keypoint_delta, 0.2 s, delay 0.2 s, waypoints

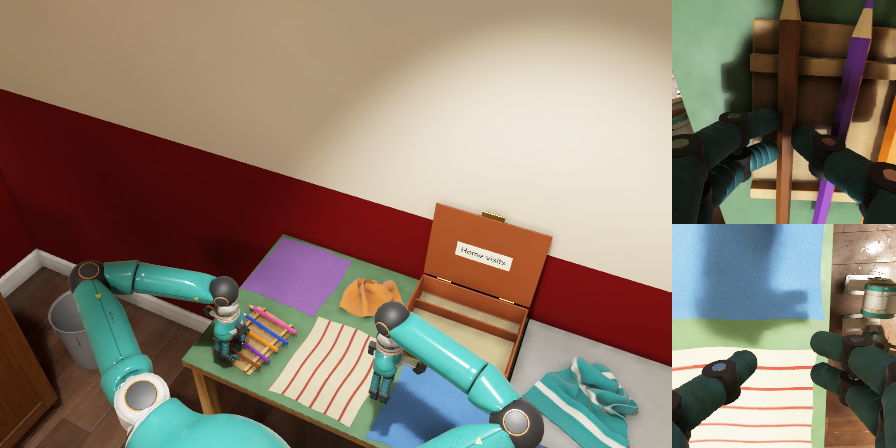R 118 1178 774, 0 100 0, -43 0 -90, 34, tips 0 -26 145, 12 25 147, -12 25 147. L -262 1307 965, 0 100 1, 59 -1 80, 7, tips 0 13 145, 12 -11 146, -12 -10 146. Base. Camera 1336, 0 66 75, 100 0 0

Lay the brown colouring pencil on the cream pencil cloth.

R501500500502500504497500497t500500500i500500500m500500500 L500496500496500495504500505t500492497i500505499m500505498
